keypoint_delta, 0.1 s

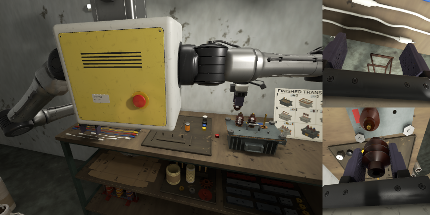R 400 321 811, 0 100 0, -24 0 -97, 42. L -463 513 886, 0 100 0, 98 0 -22, 94. Base. Camera 573, -1 38 92, 100 4 0

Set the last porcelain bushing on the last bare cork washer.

R551486490498499490503499509 L500500500 B500500500
